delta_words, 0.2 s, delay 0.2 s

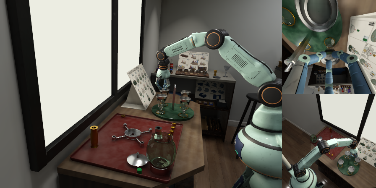R 177 391 1386, 11 95 28, -61 -16 78, 19, tips 0 -17 146, 15 8 147, -16 9 147. Base. Camera 562, 1 31 95, 100 -4 0

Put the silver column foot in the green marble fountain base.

R left 13 up 29 near 86 tipnear 3 ccw 3 open 1t500500500i500500500m500499500 B500500500
